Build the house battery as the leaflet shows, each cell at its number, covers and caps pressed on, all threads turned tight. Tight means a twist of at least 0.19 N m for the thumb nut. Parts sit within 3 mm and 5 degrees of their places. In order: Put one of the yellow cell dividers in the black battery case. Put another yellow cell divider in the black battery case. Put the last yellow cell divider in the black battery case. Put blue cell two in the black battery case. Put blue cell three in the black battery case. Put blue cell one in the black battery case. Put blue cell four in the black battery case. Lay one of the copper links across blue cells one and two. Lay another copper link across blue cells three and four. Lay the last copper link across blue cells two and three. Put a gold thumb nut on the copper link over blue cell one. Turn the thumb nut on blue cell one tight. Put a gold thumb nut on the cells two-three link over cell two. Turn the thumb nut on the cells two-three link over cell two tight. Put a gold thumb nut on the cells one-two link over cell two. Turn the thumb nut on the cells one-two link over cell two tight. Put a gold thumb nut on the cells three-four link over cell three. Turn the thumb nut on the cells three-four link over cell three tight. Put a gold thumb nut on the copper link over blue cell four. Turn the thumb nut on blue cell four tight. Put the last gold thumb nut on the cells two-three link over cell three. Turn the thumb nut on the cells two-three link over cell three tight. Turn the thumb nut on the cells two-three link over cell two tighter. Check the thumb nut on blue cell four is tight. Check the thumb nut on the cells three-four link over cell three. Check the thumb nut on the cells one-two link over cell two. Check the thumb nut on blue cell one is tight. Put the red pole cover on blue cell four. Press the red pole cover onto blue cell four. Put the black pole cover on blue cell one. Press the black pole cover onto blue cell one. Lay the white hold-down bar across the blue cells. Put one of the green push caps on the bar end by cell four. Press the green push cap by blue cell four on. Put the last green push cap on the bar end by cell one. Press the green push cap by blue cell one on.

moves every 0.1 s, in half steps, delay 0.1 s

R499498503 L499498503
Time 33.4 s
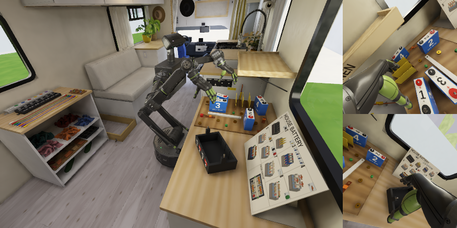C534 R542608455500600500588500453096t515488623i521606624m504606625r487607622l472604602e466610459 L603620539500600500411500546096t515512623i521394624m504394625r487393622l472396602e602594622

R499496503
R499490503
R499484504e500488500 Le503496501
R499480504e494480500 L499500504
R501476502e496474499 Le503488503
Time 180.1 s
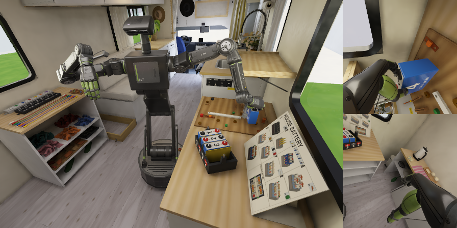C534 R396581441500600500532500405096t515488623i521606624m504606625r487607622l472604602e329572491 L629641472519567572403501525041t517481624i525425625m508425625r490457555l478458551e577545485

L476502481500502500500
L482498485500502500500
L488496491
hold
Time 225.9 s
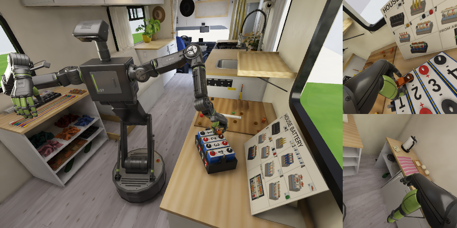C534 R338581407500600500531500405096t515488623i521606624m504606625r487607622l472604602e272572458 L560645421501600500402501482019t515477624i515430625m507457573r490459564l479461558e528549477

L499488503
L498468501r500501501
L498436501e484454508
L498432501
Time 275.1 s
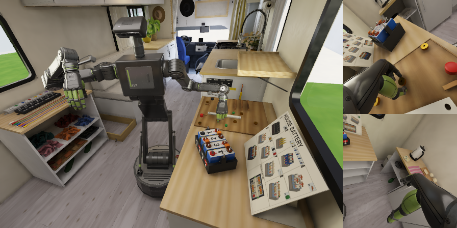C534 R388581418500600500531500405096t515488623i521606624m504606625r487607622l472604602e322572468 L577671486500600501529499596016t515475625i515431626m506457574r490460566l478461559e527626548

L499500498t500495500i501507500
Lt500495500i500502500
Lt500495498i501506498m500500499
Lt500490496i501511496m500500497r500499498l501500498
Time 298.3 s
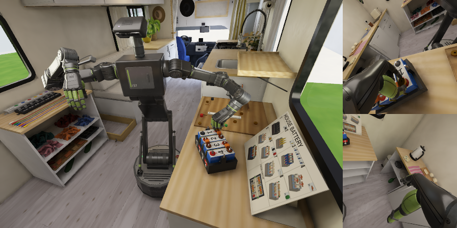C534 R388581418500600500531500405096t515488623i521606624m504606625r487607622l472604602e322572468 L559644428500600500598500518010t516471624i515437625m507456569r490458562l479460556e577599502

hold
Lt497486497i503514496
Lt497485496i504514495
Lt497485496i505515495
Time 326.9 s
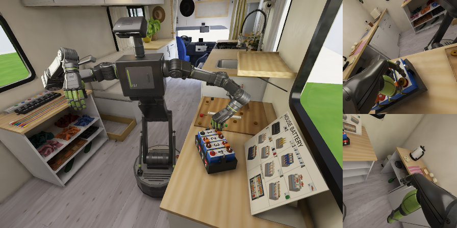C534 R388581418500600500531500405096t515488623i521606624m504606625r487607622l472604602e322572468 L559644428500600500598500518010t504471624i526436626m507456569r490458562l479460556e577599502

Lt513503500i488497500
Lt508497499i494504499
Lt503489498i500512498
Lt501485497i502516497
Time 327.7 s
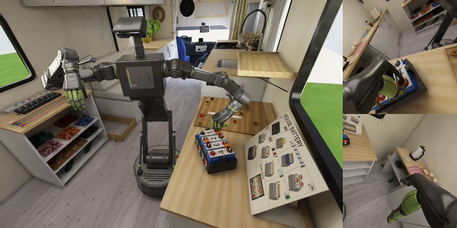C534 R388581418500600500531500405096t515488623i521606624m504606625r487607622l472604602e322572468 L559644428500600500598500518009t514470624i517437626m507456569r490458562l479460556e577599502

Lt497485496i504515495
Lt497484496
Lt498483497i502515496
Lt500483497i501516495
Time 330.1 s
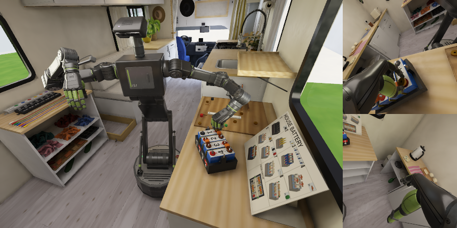C534 R388581418500600500531500405096t515488623i521606624m504606625r487607622l472604602e322572468 L560644428500600500598500518005t506468624i525440626m507456569r490458562l479460556e577599502

Lt496496499i503503499
Lt496499499i504501499
Lt495501500i504499500
Lt498502500i502497500
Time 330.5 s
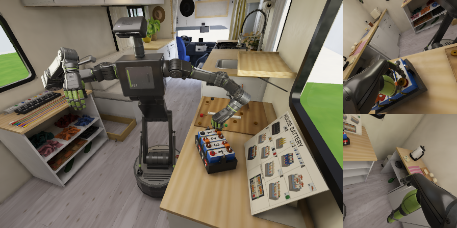C534 R388581418500600500531500405096t515488623i521606624m504606625r487607622l472604602e322572468 L560644428500600500598500518004t501467624i530441626m507456569r490458562l479460556e577599502

Lt503505500i496494500
Lt511507500i489493500
Lt515506500i485494500
Lt512502500i489498500
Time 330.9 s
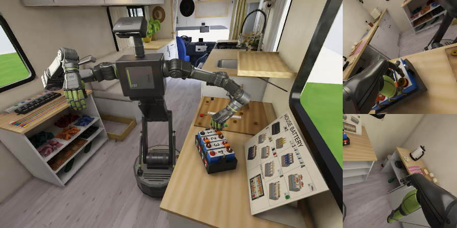C534 R388581418500600500531500405096t515488623i521606624m504606625r487607622l472604602e322572468 L559644428500600500598500518014t510474624i520433626m507456569r490458562l479460556e577599502

Lt507495499i496505499
Lt502488497i500513497
Lt501485496i502516496
Lt498486497
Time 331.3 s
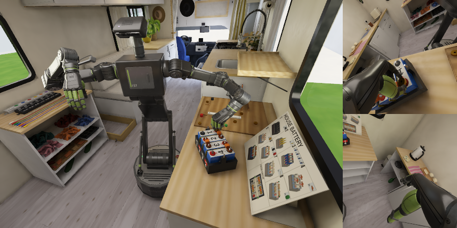C534 R388581418500600500531500405096t515488623i521606624m504606625r487607622l472604602e322572468 L560644428500600500598500517010t516471624i515437625m507456569r490458562l479460556e577599502

Lt498487497i503514496
Lt497486497
Lt497485496i504514496
Lt496484496i504515495
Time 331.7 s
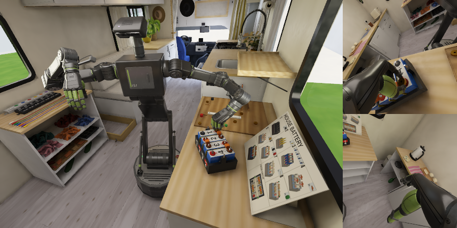C534 R388581418500600500531500405096t515488623i521606624m504606625r487607622l472604602e322572468 L560644428500600500598500518009t513470624i517437626m507456569r490458562l479460556e577599502

Lt497484496i505516495
Lt498483497
Lt500483497i501516496
Lt502483497i498516495
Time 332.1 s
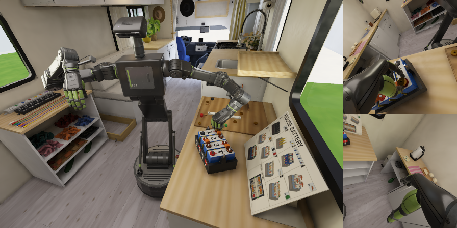C534 R388581418500600500531500405096t515488623i521606624m504606625r487607622l472604602e322572468 L560644428500600500598500518005t505468624i526440626m507456569r490458562l479460556e577599502

Lt496497500i502502500
Lt495500500i504499500
Lt496502500i503497500
Lt501504500i498495500
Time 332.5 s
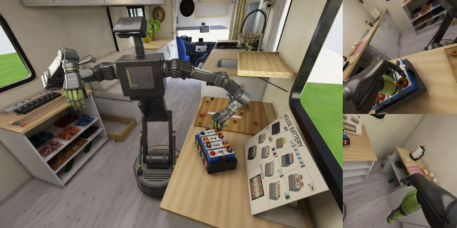C534 R388581418500600500531500405096t515488623i521606624m504606625r487607622l472604602e322572468 L560644429500600500598500518004t501467624i530441626m507456569r490458562l479460556e577599502

Lt508507500i491493500
Lt514507500i486493500
Lt514505499i488496500
Lt509498498i493503499
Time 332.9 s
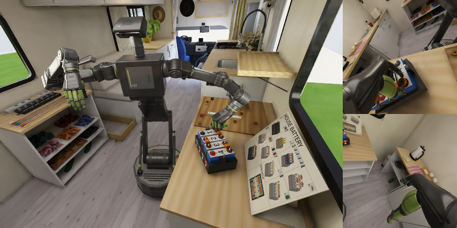C534 R388581418500600500531500405096t515488623i521606624m504606625r487607622l472604602e322572468 L559644428500600500598500518015t513474624i517433626m507456569r490458562l479460556e577599502

Lt504490498i499510498
Lt501485497i501515497
Lt498486497i503515496
hold
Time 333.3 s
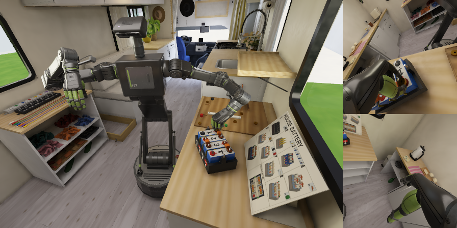C534 R388581418500600500531500405096t515488623i521606624m504606625r487607622l472604602e322572468 L560644428500600500598500518010t516471624i515437626m507456569r490458562l479460556e577599502

Lt497487497
Lt498486497
Lt498485497i503514496
hold
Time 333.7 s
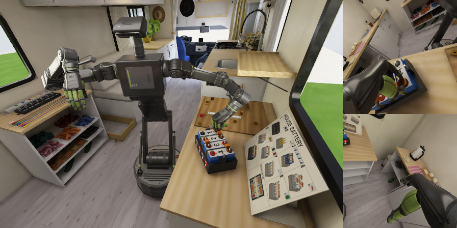C534 R388581418500600500531500405096t515488623i521606624m504606625r487607622l472604602e322572468 L559644429500600500598500518009t511470624i518437626m507456569r490458562l479460556e577599502

Lt499484496i503515495
Li502515495
Lt501484496
Lt498499500i503502500
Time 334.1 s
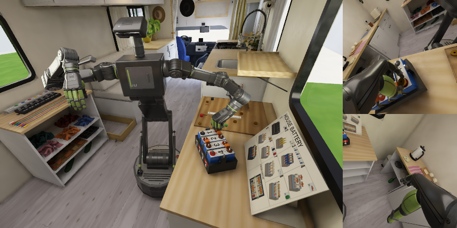C534 R388581418500600500531500405096t515488623i521606624m504606625r487607622l472604602e322572468 L560644429500600500598500518005t506468624i523439626m507456569r490458562l479460556e577599502

Lt497502500i504499500
Lt497503500i504497500
Lt499503500i500497500
Lt505505500i495495500
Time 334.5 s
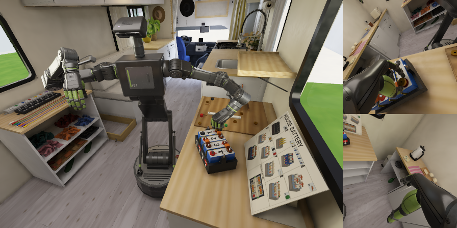C534 R388581418500600500531500405096t515488623i521606624m504606625r487607622l472604602e322572468 L559644428500600500598500518009t504471624i527437626m507456569r490458562l479460556e577599502

Lt510505500i490496500
Lt512503500i490497500
Lt508499500i493501500
Lt504492499i498507499
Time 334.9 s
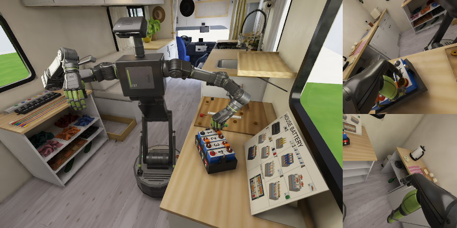C534 R388581418500600500531500405096t515488623i521606624m504606625r487607622l472604602e322572468 L560644428500600500598500518015t516475624i516433626m507456569r490458562l479460556e577599502

Lt501486497i501514497
Lt501485496i502516496
Lt497487497
Lt497487497
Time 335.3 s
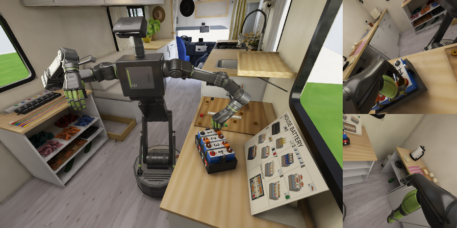C534 R388581418500600500531500405096t515488623i521606624m504606625r487607622l472604602e322572468 L560644428500600500598500518010t516471624i515436626m507456569r490458562l479460556e577599502

hold
Li503514496
hold
Lt499486496
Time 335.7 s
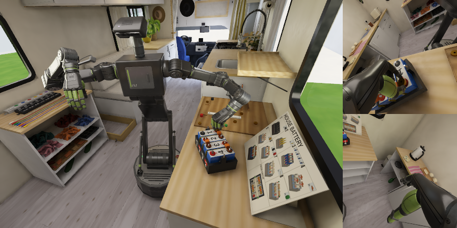C534 R388581418500600500531500405096t515488623i521606624m504606625r487607622l472604602e322572468 L559644429500600500598500518010t513471624i516437626m507456569r490458562l479460556e577599502

hold
Li502514495
hold
Lt500501500i501499500
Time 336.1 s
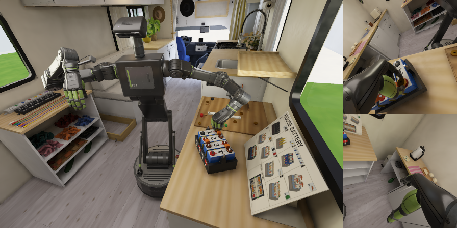C534 R388581418500600500531500405096t515488623i521606624m504606625r487607622l472604602e322572468 L559644429500600500598500518009t511471624i518438626m507456569r490458562l479460556e577599502

Lt500504500i501495500
Lt501504500
Lt502503500i499497500
Lt504502500i497499500
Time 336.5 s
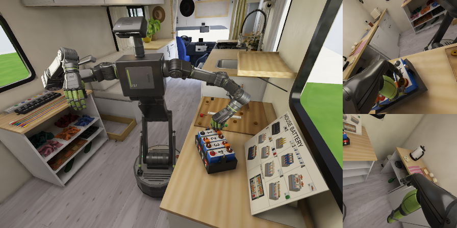C534 R388581418500600500531500405096t515488623i521606624m504606625r487607622l472604602e322572468 L560644428500600500598500518015t512475624i518433626m507456569r490458562l479460556e577599502

Lt504501500i496499500
Lt504499500i498501500
Lt502494499i500505499
Lt501488498i501512498
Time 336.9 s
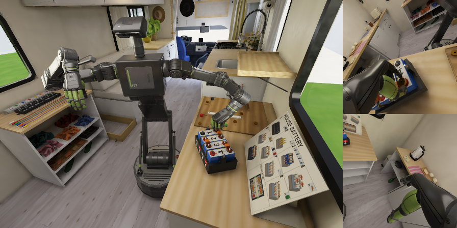C534 R388581418500600500531500405096t515488623i521606624m504606625r487607622l472604602e322572468 L560644428500600500598500518014t517474624i515434626m507456569r490458562l479460556e577599502

Lt500484497i502516497
Lt497487497i502514497
hold
hold
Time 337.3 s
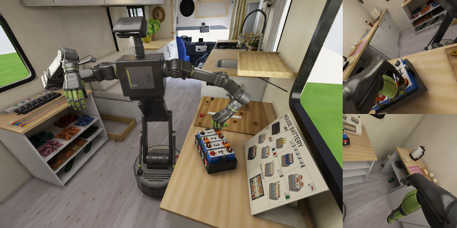C534 R388581418500600500531500405096t515488623i521606624m504606625r487607622l472604602e322572468 L559644428500600500598500518009t515470624i515437626m507456569r490458562l479460556e577599502

hold
Li502513496
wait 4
Lt502488497i502511496
Lt501496498i501504498
Lt501503500i500496500
Lt500505500i499495500
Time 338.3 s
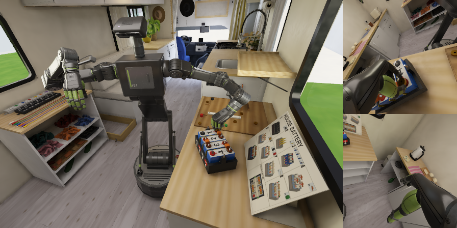C534 R388581418500600500531500405096t515488623i521606624m504606625r487607622l472604602e322572468 L559644428500600500598500518010t515471624i516437625m507456569r490458562l479460556e577599502

hold
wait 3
Lm500500501r500500501l500500501
Lt500499500m500501504r500502503l500500502
Lr500502504
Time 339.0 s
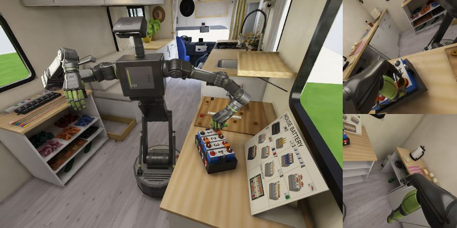C534 R388581418500600500531500405096t515488623i521606624m504606625r487607622l472604602e322572468 L560644428500600500598500518016t515475624i515432625m507456570r490458562l478460556e577599502

Lt500496501i500505500m499500504l501501503
hold
Lt499496500i500505500
Lt500495500i501506500
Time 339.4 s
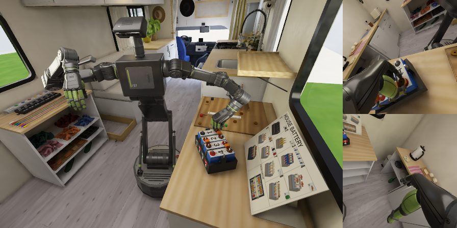C534 R388581418500600500531500405096t515488623i521606624m504606625r487607622l472604602e322572468 L559644428500600500598500518011t515472625i515436626m506456574r490460566l479461559e577599502

Lt500497499i500503499
Lt501492498i501508497m500500498r500500499l500500499
Lt501487496i502513495m500500497r500500497l500500497
Lt501485496i502514496
Li502514496m500500497r500500497l501500497
L499498503m500500497r500500497l501499498
Lm500500497l501499498
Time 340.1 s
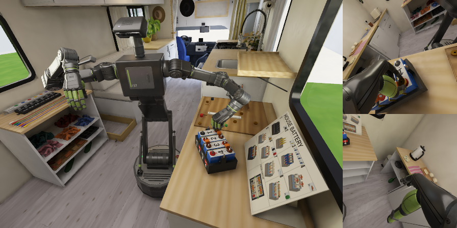C534 R388581418500600500531500405096t515488623i521606624m504606625r487607622l472604602e322572468 L559644428500600500598500518009t515470624i515437625m506456571r490460562l479461556e577599502

Lm500500497r500500497l500500498
hold
Lm500500497r500500497l500500498
hold
Lt502486496m500500497r499499498l500499498
hold
Lm500499497
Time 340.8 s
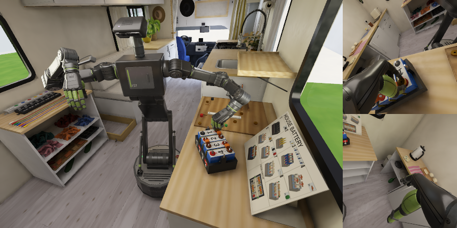C534 R388581418500600500531500405096t515488623i521606624m504606625r487607622l472604602e322572468 L559644428500600500598500518009t515470624i515438625m506456565r490460557l479459552e577599502

Lr500498499l500499499
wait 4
Lt500492498i501507498m500500501r500500501l500500501
Lt500504500i500496500m500500502r500501502l500501502
Lt500505500i500495500m500500503r500501503
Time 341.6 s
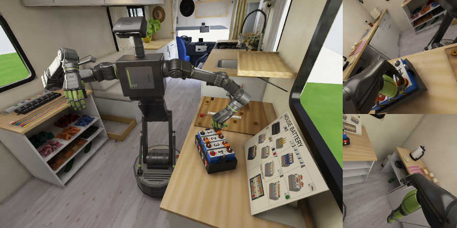C534 R388581418500600500531500405096t515488623i521606624m504606625r487607622l472604602e322572468 L559644428500600500598500518010t515471624i515437625m506455563r490458557l478458551e577599502

Ll501501502
Lm500500502r500500502
Lm500500502l501500501
Lt500499500i500502500r500500502l500500501
Lt501493499i501507499m500500502l500500501
Lt501485497i502515497l500500501
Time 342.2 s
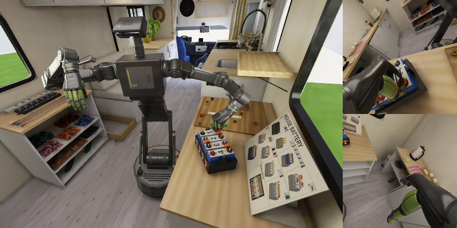C534 R388581418500600500531500405096t515488623i521606624m504606625r487607622l472604602e322572468 L560644428500600500598500518016t515475624i515433625m506455567r490459561l479459554e577599502

Lt501481496i502518496
Lt497483496i502517495
Li503517495m500500501r500500501
Lt498483495i504517494l500500501
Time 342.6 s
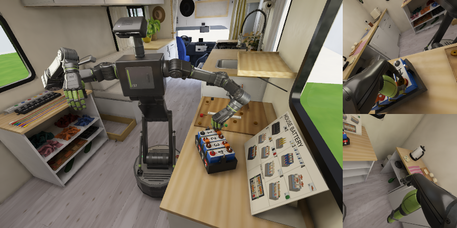C534 R388581418500600500531500405096t515488623i521606624m504606625r487607622l472604602e322572468 L560644428500600500598500518009t515470624i515437626m506455568r490459561l478459555e577599502

Lt498482495
Lt499481495i503518493
Li502518494
Lt501480496i502518494
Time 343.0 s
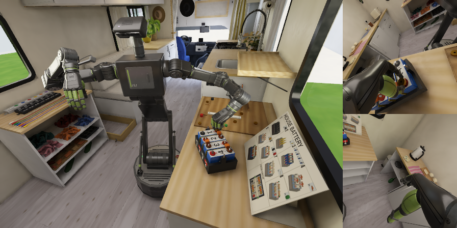C534 R388581418500600500531500405096t515488623i521606624m504606625r487607622l472604602e322572468 L559644429500600500598500518008t510469624i520438626m506455569r490459562l478459556e577599502

Lt502480496i500518494
Li498518494
Lt495497500i502502500
Lt494500500i504499500
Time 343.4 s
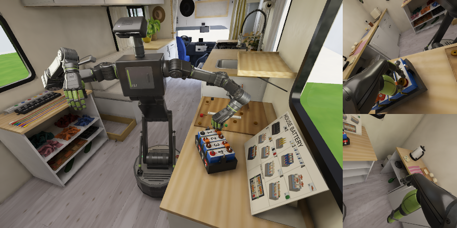C534 R388581418500600500531500405096t515488623i521606624m504606625r487607622l472604602e322572468 L560644428500600500598500518003t506466625i527442626m506455569r490459562l478459556e577599502

Lt494501500i503498500l501500500
Lt500504499i500496499
Lt506506499i493493500
Lt512507499i488493500
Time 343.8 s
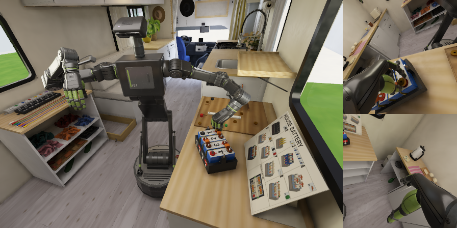C534 R388581418500600500531500405096t515488623i521606624m504606625r487607622l472604602e322572468 L560644429500600500598500518006t501468625i529439625m506455569r490459562l479459556e577599502

Lt513506500i488495500
Lt508499499i492502499
Lt504489498i497511498
Lt502482496i501517496
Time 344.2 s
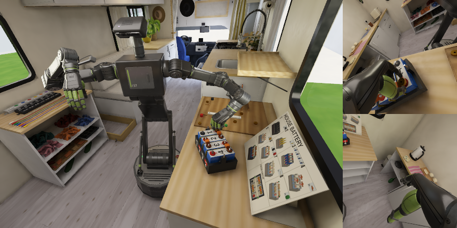C534 R388581418500600500531500405096t515488623i521606624m504606625r487607622l472604602e322572468 L559644428500600500598500518013t514473624i516435625m506455569r490459562l479459556e577599502

Lt498483496i502518495
Li503517495
Lt498483496
Li504517494
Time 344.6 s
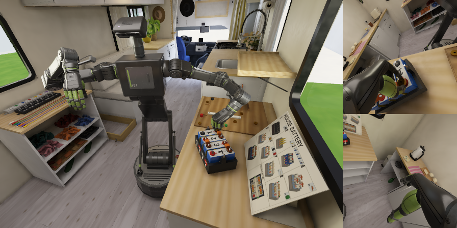C534 R388581418500600500531500405096t515488623i521606624m504606625r487607622l472604602e322572468 L559644429500600500598500518009t513470624i516438625m506455569r490459562l479459556e577599502

Lt498481495i504518494
Li504518494
Lt498480495
Lt499480496i502519494
